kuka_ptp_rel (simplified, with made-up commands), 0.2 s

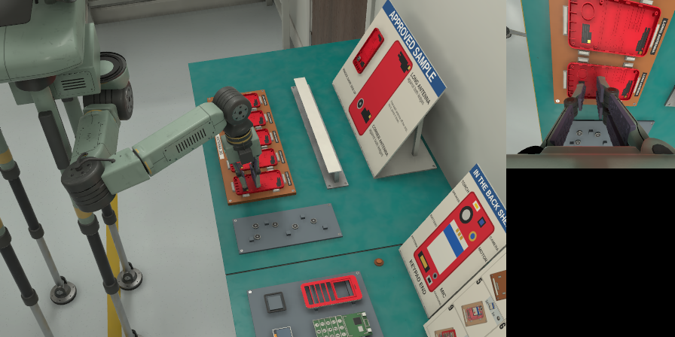R joints 101 96 -74 123 -79 94 -73, 552 -245 40, 10 0 -99, 99 12 10, 19. Torso joints 549. Base. Camera 423 -1399 1203, 9 71 -70, 98 -17 -5

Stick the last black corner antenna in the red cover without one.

PTP_REL {A1 0.12, A2 -0.52, A3 -0.49, A4 0.10, A5 -0.33, A6 -0.52, A7 -0.18}
